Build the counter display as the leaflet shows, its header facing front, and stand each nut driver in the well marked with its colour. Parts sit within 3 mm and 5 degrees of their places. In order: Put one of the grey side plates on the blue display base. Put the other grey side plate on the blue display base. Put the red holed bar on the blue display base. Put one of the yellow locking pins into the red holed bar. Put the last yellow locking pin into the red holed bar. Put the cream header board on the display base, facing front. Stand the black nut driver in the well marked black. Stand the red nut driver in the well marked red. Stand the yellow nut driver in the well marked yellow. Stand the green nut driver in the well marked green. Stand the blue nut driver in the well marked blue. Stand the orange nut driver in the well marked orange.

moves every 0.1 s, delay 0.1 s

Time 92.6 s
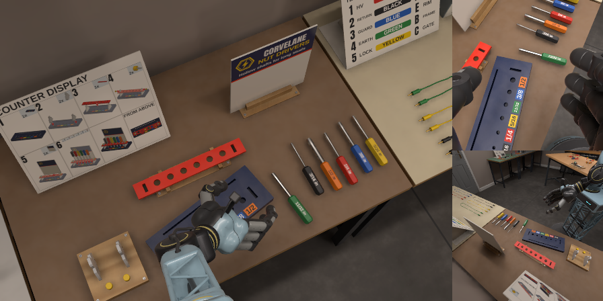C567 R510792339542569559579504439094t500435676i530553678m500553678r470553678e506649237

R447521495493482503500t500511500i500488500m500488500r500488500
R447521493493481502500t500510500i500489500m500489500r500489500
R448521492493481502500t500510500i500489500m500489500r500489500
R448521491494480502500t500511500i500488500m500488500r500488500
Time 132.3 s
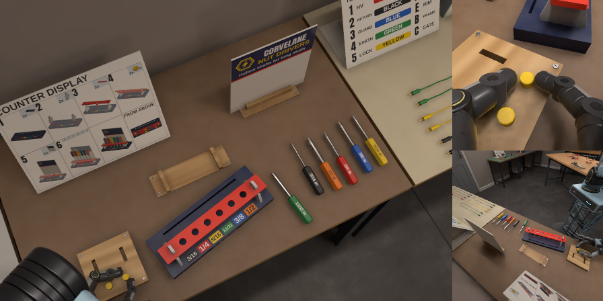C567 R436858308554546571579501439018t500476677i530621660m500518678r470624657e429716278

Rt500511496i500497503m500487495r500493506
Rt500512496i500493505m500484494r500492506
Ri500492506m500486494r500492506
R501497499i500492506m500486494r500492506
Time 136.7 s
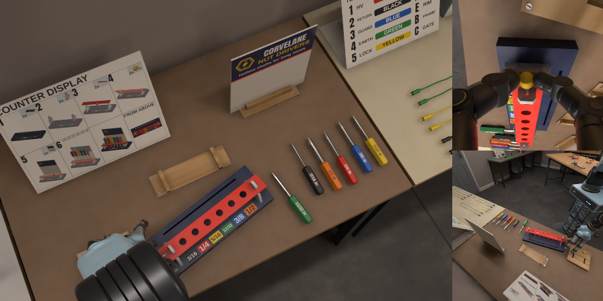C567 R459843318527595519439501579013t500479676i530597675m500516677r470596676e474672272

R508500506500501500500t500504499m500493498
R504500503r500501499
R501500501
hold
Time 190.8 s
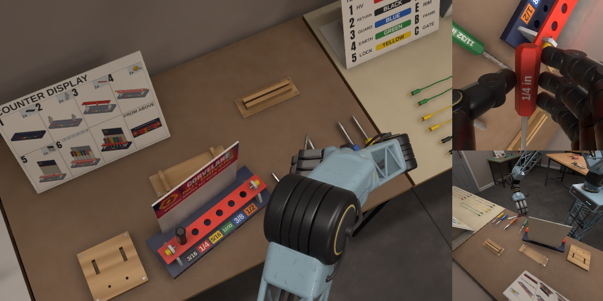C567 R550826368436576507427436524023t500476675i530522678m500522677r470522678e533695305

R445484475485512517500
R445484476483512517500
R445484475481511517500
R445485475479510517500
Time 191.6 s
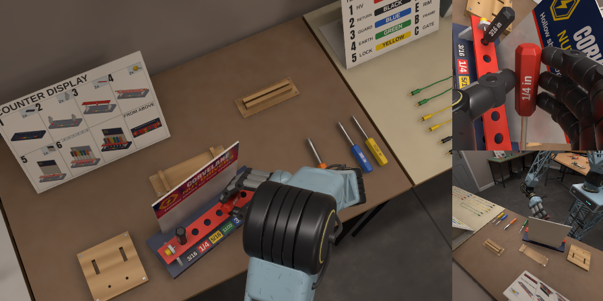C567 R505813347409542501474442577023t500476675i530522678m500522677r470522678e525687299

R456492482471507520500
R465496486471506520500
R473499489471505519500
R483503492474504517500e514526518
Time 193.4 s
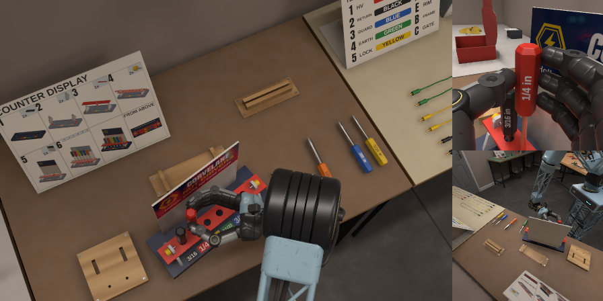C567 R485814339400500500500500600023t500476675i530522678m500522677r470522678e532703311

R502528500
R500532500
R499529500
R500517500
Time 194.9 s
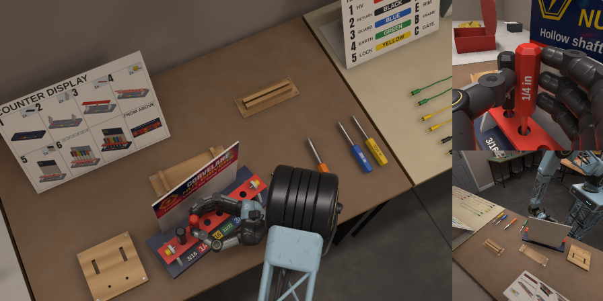C567 R486828339400500500500501600023t500476675i530522678m500522677r470522678e534716318

R500508500
R500506500
hold
hold
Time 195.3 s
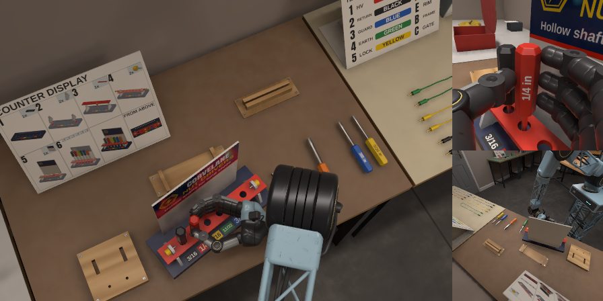C567 R486830339400500500500501600023t500476675i530522678m500522677r470522678e534718319

R500502500501500500500t500520492i500490496m500490497r500490497
R500504500t500515495i500492498m500493498r500493498
R500505500502500501500t500511497i500494499m500495499r500495499
R500505500t500509497i500495499m500496499r500496499
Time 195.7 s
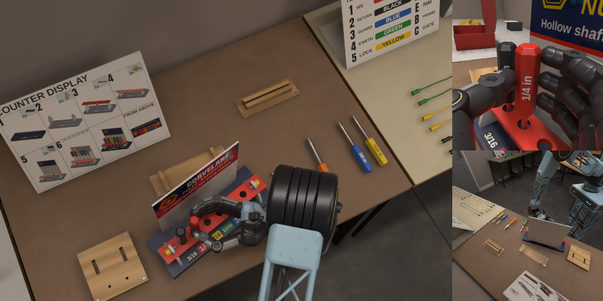C567 R486831339400500500500500600023t500476675i530522678m500522677r470522678e534719319

R501505500501500500500t500508497i500496498m500497499r500497499
R501504500t500507498i500496498r500498499
Rt500506499i500496499m500498500r500498500
R501501500t500505499i500497500
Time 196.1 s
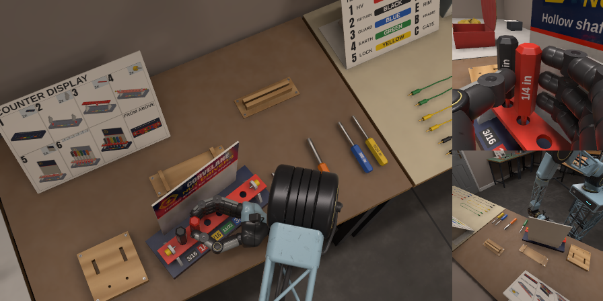C567 R486833339400500500500499600024t500475676i530523678m500522678r470522678e535721320

Rr500499500
Ri500497499
Rt500505498m500498499
hold
Rt500503499i500498500
Rt500501500i500499500m500499500r500499500
Rt500499500i500501500m500500501r500501500
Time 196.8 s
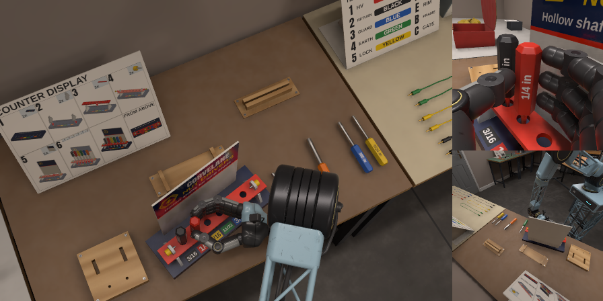C567 R486833339400500500500499600025t500474676i530523678m500523678r470523678e535721320

Rm500501500
Rt500499500i500501500m500501500r500502500
Rt500499500i500501500m500502500
Rt500497500i500503500m500504500r500504500
Rt500494500i500506500m500506500r500506500
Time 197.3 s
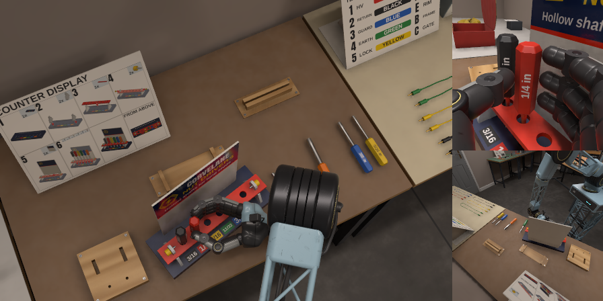C567 R486834339400500500500498600028t500473676i530524678m500524678r470524678e535721320

Rt500495500
Rt500497500
hold
hold
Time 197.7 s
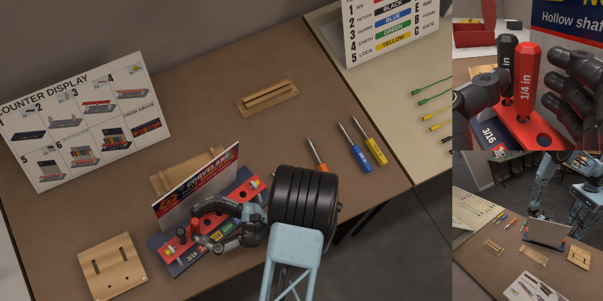C567 R486834339400500500500498600039t500468676i530530678m500530679r470530678e535721320

hold
hold
hold
hold
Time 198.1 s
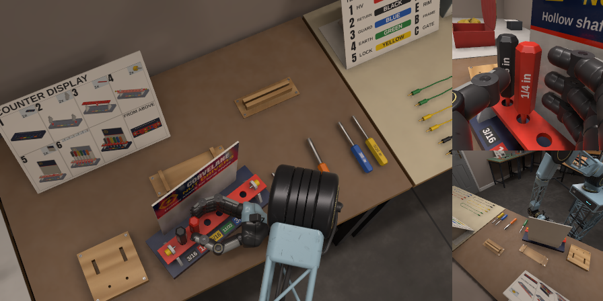C567 R486834339400500500500498600039t500468676i530530678m500530679r470530678e535721320

hold
hold
R508500500
R518500500501500500500
R530500500503501498500
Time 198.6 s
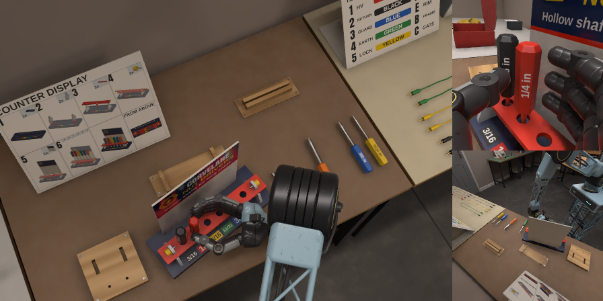C567 R487834339400500500500498600039t500468676i530530678m500530679r470530678e536721320

R538500500506501495500
R548499503512501490500
R555499508519502485500
R559499513523502482500
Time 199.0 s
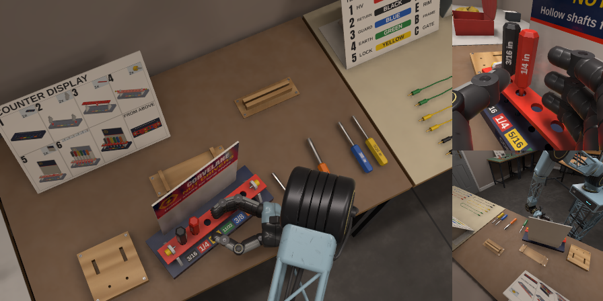C567 R502834340400507501501489599039t500468676i530530678m500530679r470530678e542719318

R558499517524501480500
R557500522525499480500
R555501524525498479500
R554502526524497479500e503488492
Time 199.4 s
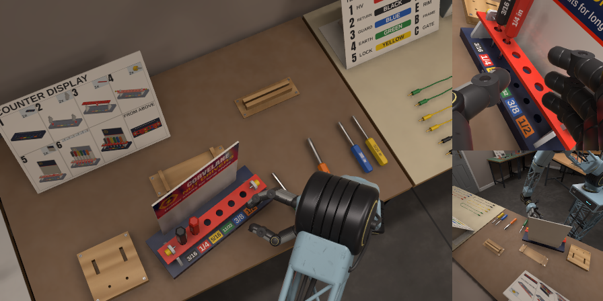C567 R526834347405530509495457590039t500468676i530530678m500530679r470530678e548710312

R553502529523496479500
R551503531523494480500
R551503532522492480500
R551503532521491479500
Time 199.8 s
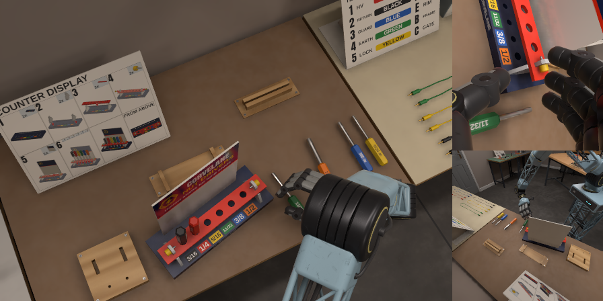C567 R549836359416551517474433570039t500468676i530530678m500530679r470530678e550707309

R550504533519490479500
R550505534518488479500
R550505535516486479500
R549505535515484478500
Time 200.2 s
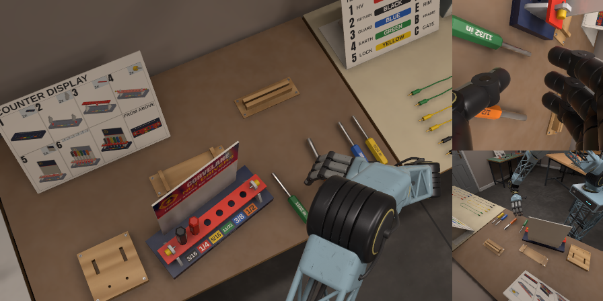C567 R570837373430568522445429543039t500468676i530530678m500530679r470530678e553709309

R548506535513483478500
R549506535511481477500
R548508535508479476500
R546508534505478475500
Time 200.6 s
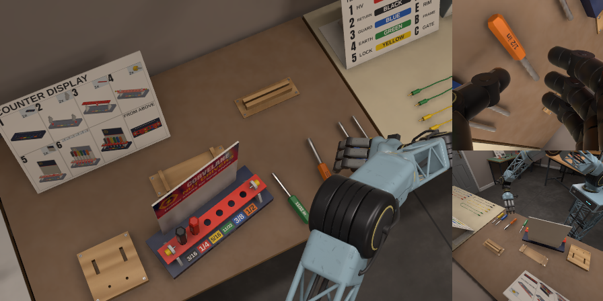C567 R591840387447582520418444513039t500468676i530530678m500530679r470530678e554716313

R542509531503477475500
R537509527501476475500
R532510523498476475500
R522510518496479477500
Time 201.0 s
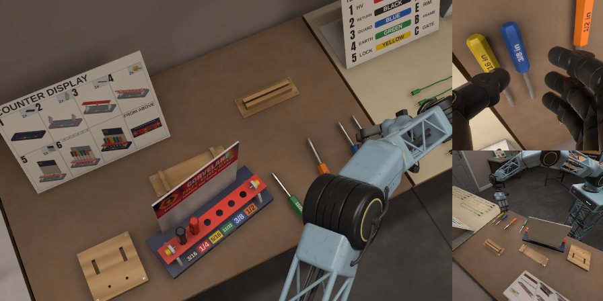C567 R610843399472595510405474481039t500468676i530530678m500530679r470530678e553729319

R514511513496482480500
R506513507497487486500
R502514503498493491500
R499511501498497496500
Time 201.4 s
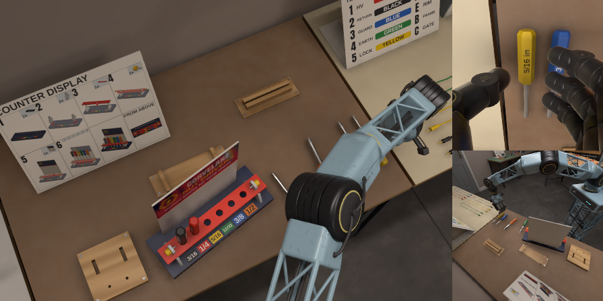C567 R617847405496600501410497456039t500468676i530530678m500530679r470530678e547738323

R499504500499499498500
hold
hold
R499514499t500502500i500498500m500498500r500498500
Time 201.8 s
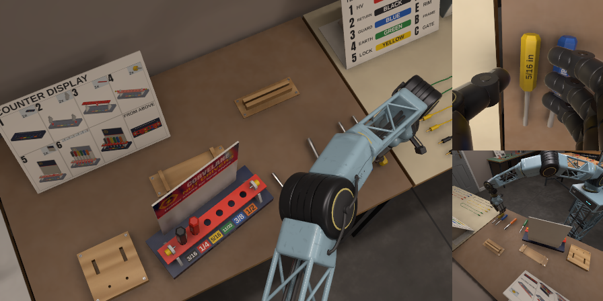C567 R618850405500600500411500454039t500468676i530530678m500530679r470530678e545740324

R499526499t500504499i500498499m500497499r500498499
R499532499t500502500i500498500m500498500r500498500
R500527500i500499500
R499520500e506509500
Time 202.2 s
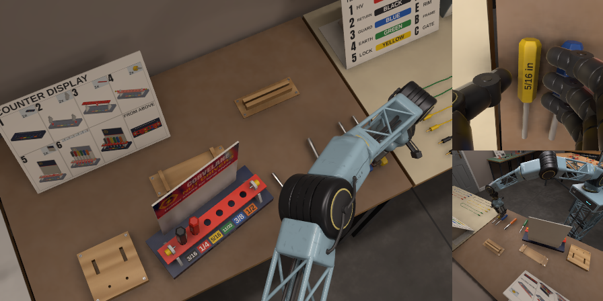C567 R617858405500600499411500454035t500470676i530529678m500528678r470528678e545745325

R500513500e504504499
R500505500e501500499
Rt500499500e499502501
R500503500m500501500
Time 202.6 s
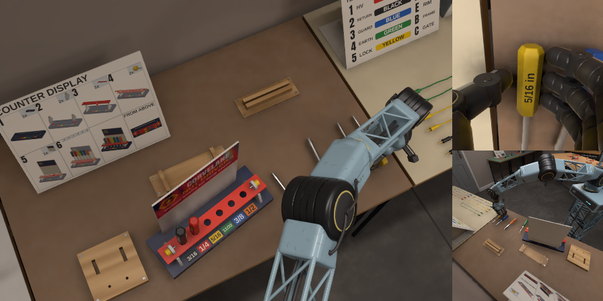C567 R617864405500600500411500454034t500470676i530528678m500528678r470528678e547747326

Rr500501500
Rt500502500i500498500m500498500r500498500
Rt500505500i500495500m500495500r500495500
hold
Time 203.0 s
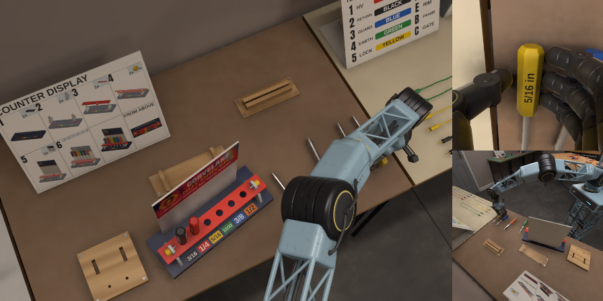C567 R617864405500600500411500454034t500470676i530528678m500527678r470527678e547748326

Rt500505500i500495500m500495500r500495500
Rt500505500i500495500m500495500r500495500
Rt500501500i500495500m500495500r500495500
Ri500499500m500499500r500499500
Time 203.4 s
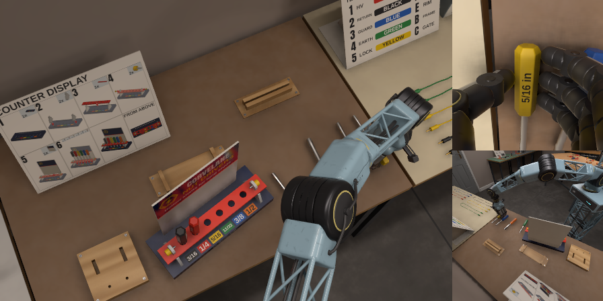C567 R617864405501600500411501454026t500473676i530522679m500522679r470522679e547747326

Rt500510496i500496498m500496498r500496498
Rt500519493i500492497m500492497r500492497
Rt500525490i500489496m500489496r500489496
R499501499t500523491r500489496
R499494499m500489496
R499484499500501501500
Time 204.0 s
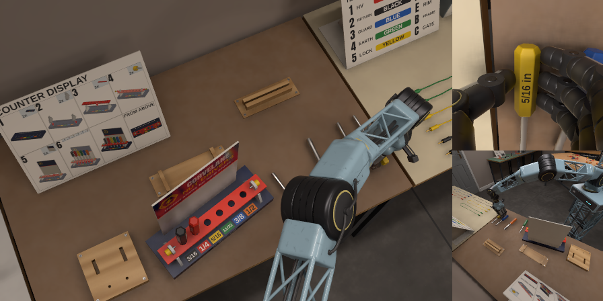C567 R617864405500600500411500454023t500475675i530521678m500521678r470521678e547747326

R500471500502504505500i500489496
R499464499503508510500
R494461496505514517500
R484460493506518523500
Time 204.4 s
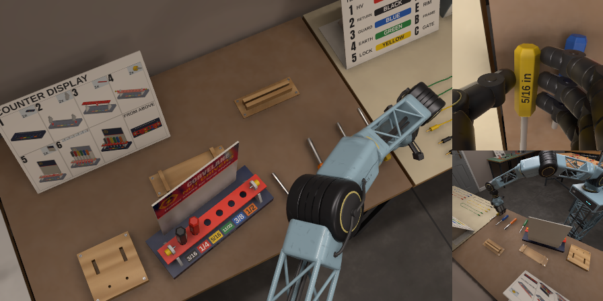C567 R617852405491600503408493461023t500475675i530521678m500521678r470521678e549741324

R472461489505521527500
R462465486503522528500
R453470483500521527500e506461481
R449473480498519525500
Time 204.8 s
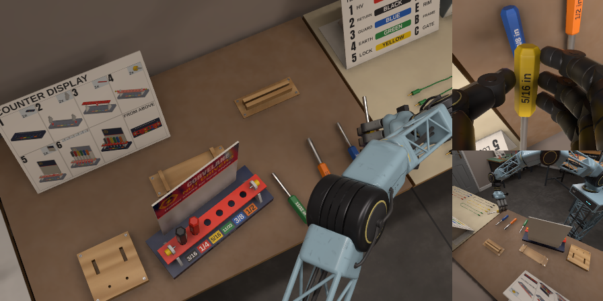C567 R604838400460590516408462488023t500475675i530521678m500521678r470521678e555727317

R446476478495517523500
R444480477492515521500
R443482477490514520500
R443483476489513519500
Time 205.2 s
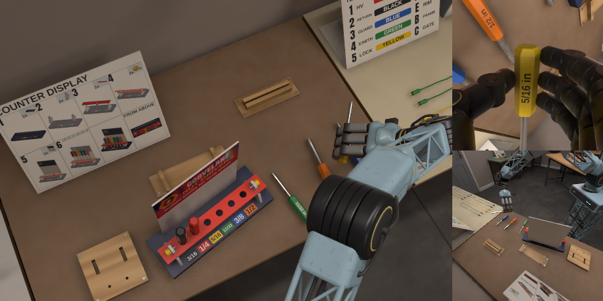C567 R581828391440577522424437513023t500475675i530521678m500521678r470521678e553712311

R444484475487511518500
R444485474486510517500
R444485474485509517500
R444486474484509517500
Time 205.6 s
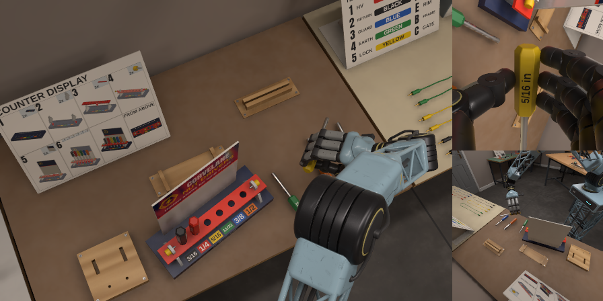C567 R559822380427565522445425537023t500475675i530521678m500521678r470521678e546702307

R444486474482508517500
R444487473481507517500
R444487472479506517500
R445487472478505517500
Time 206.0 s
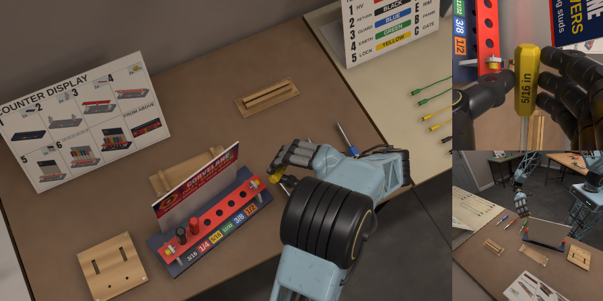C567 R536816369416552516468428561023t500475675i530521678m500521678r470521678e539695304

R445488472477504517500
R445489471475504518500
R446489471473504519500
R449491472472503520500
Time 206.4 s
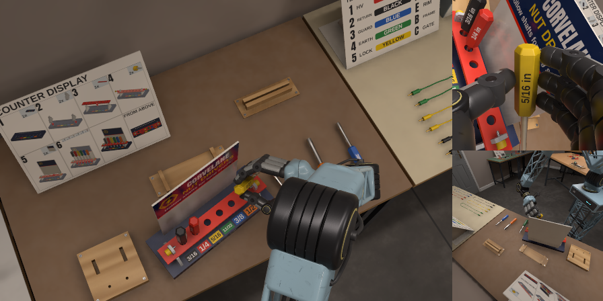C567 R513811357407535509488447584023t500475675i530521678m500521678r470521678e534692302

R454495475471501520500
R462498478471500520500
R474503484474499518500e510524516
R484507490479499515500e523525513
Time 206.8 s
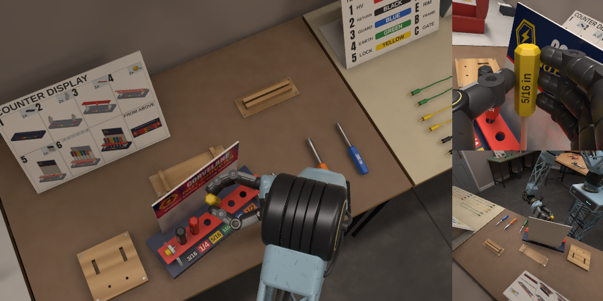C567 R496808347401511502500484599023t500475675i530521678m500521678r470521678e531695306

R494513496487499510500e523523511
R498515499
R499511500498500501500
hold
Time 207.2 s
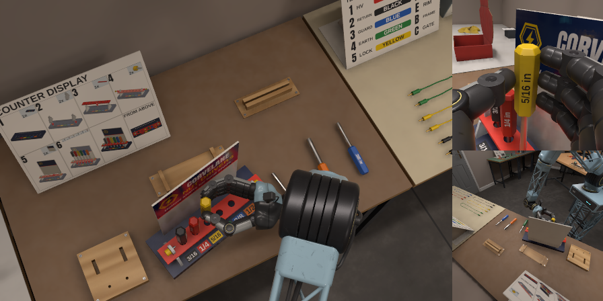C567 R493813346400500500500500600023t500475675i530521678m500521678r470521678e538704311

R501500499500500500500
hold
R500500500
R501501500
R503504501
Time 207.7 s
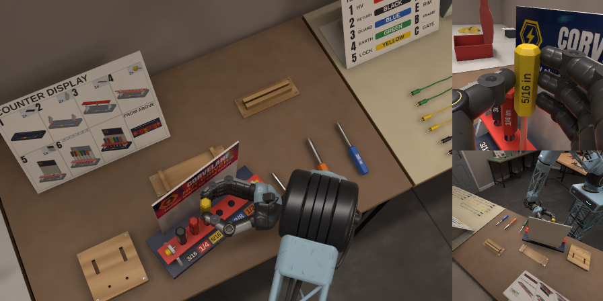C567 R493814345400500500500500600023t500475675i530521678m500521678r470521678e538706311

R503516501
R501527500
R499532500
R500528500
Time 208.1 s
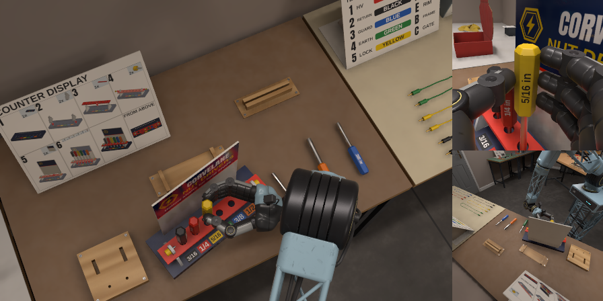C567 R494820346400500500500500600023t500475675i530521678m500521678r470521678e540711314

R500517499
hold
hold
R500500500
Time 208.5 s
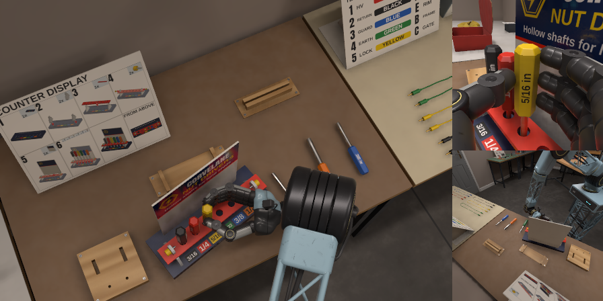C567 R494828346400500500500500600023t500475675i530521678m500521678r470521678e541717317

hold
R501501500
R501502499
R501506499
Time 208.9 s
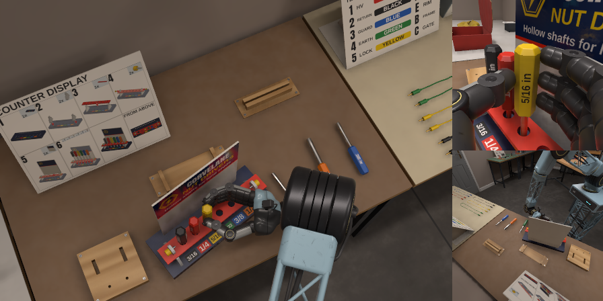C567 R494828346400500500500500600023t500475675i530521678m500521678r470521678e541718317

R500508500
R500506500
hold
hold
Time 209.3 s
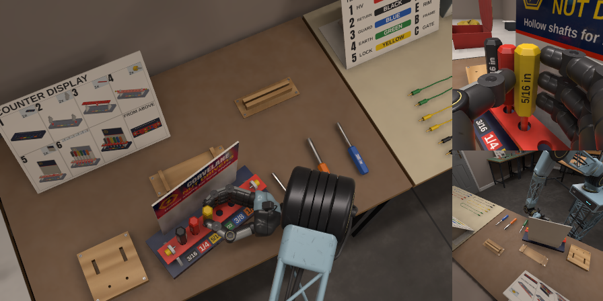C567 R494830345400500500500500600023t500475675i530521678m500521678r470521678e541720318

hold
R500502501t500520493i500490497m500490497r500490497
R500504501t500515495i500493498m500493498r500493498
R500505501501500500500t500512496i500495498m500495498r500495498
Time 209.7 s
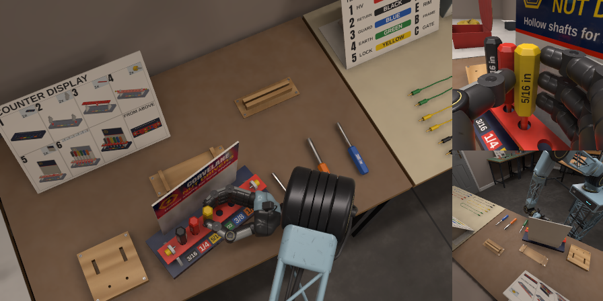C567 R494831346400500500500500600023t500475675i530521678m500521678r470521678e541720318

R500505501t500509497i500496499m500496499r500496499
R500504501501500500500t500508498i500496499m500497499r500497499
R500504500t500507498i500497499
R501502500t500506498m500497499r500498499
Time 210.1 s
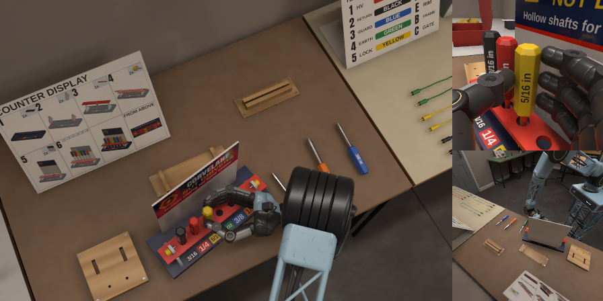C567 R494833346400500500500499600024t500474676i530522678m500522678r470522678e541722319

R501501500t500505498m500498499
R501501500t500505499r500498500
Ri500497500m500498500r500499500
Rt500505499i500498500
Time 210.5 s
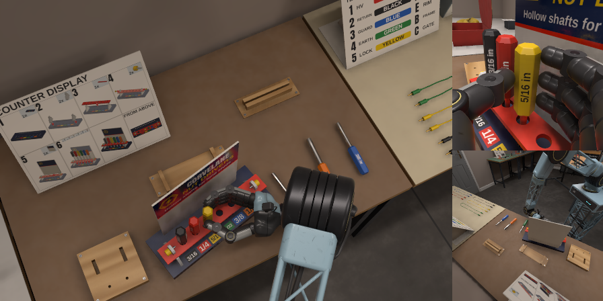C567 R494833346400500500500499600025t500474676i530522678m500522678r470522678e542723319

hold
Rt500503499m500498500
Rt500501500i500499500m500499500r500499500
Rt500499500i500501500m500500499r500501500
Rm500501500
Rt500499500i500501500m500502500r500501500
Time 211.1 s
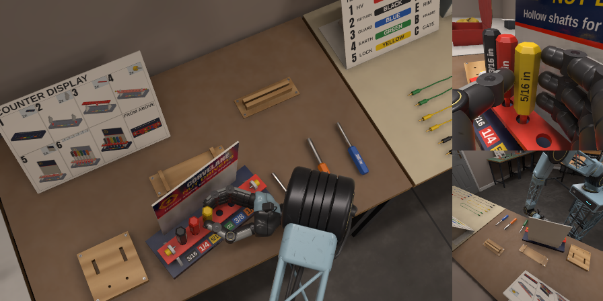C567 R494833346400500500500499600027t500473676i530523679m500523678r470523678e542723319

Rt500499500i500501500m500502500r500502500
Rt500497500i500503500m500504500r500504500
Rt500494500i500506500m500506500r500507500
Rt500496500
hold
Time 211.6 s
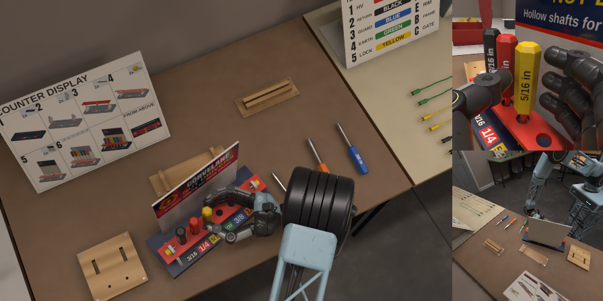C567 R494834346400500500500499600036t500469676i530528679m500528678r470528678e542723319

hold
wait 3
R509500500
R518500500
R525500499503500497500
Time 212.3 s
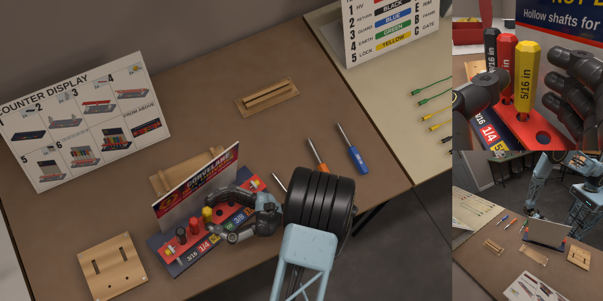C567 R496834346400500500500499600039t500468676i530530679m500530678r470530678e542723319

R526499500508501494500
R525498501516501488500
R523498502523500483500
R522498503527500480500
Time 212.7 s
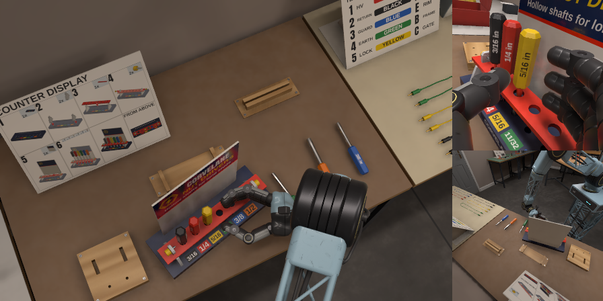C567 R507834346401512502500483599039t500468676i530530679m500530678r470530678e546719317

R522499504528499479500
R524500506528498479500
R525501508527496479500
R526502509527494479500
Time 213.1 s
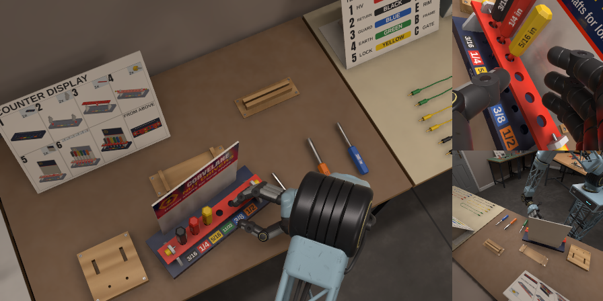C567 R517834349407537510488447584039t500468676i530530679m500530678r470530678e543705310

R527503509526492479500
R528503510525489478500
R529503510523487478500
R530504510521484477500
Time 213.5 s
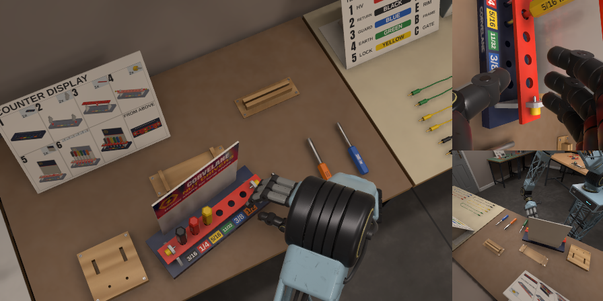C567 R528836353420557516460428556039t500468676i530530679m500530678r470530678e541696305

R530505509519482477500
R529506509516480477500
R528507507514479477500
R527507506511478476500
